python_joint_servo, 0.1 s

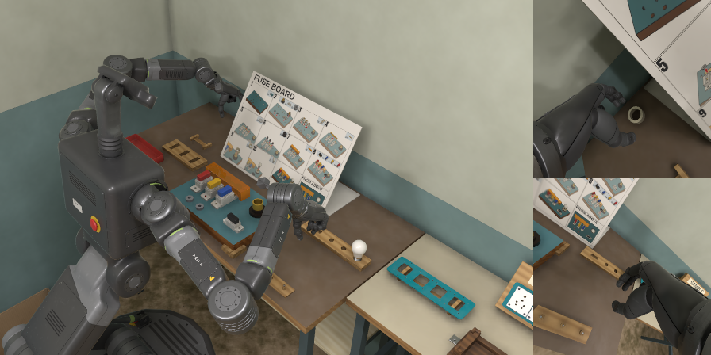R joints 123 103 -97 129 81 -75 27, 361 -416 171, 0 0 -100, 100 0 0, 28, tips 15 25 125, 24 68 125, 7 68 125, -10 41 66, -21 39 59. L joints 110 41 -116 67 100 -43 11, 676 290 105, -1 -1 -100, -97 24 1, 63, tips 15 -7 124, 24 -86 125, 7 -86 125, -10 -40 66, -21 -39 60. Torso joints 222. Base. Camera -507 -1193 1272, 53 58 -62, 74 -67 1
right.servo_j([2.147, 1.797, -1.697, 2.255, 1.410, -1.316, 0.478])
right.gripper.move(0.028)
right.move_thumb(0.015, 0.025, 0.125)
right.move_index(0.024, 0.068, 0.125)
right.move_middle(0.007, 0.068, 0.125)
right.move_ring(-0.010, 0.041, 0.066)
right.move_little(-0.021, 0.039, 0.059)
left.servo_j([1.923, 0.715, -2.018, 1.161, 1.751, -0.754, 0.189])
left.gripper.move(0.063)
left.move_thumb(0.015, -0.007, 0.124)
left.move_index(0.024, -0.086, 0.125)
left.move_middle(0.007, -0.086, 0.125)
left.move_ring(-0.010, -0.040, 0.066)
left.move_little(-0.021, -0.039, 0.060)
torso.move(0.222)
base.move(0.000, 0.000, 0.000)

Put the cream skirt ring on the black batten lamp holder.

right.servo_j([2.147, 1.798, -1.697, 2.255, 1.411, -1.316, 0.477])
right.move_index(0.024, 0.068, 0.126)
left.servo_j([1.811, 0.632, -1.965, 0.986, 1.792, -0.721, 0.081])
left.gripper.move(0.064)
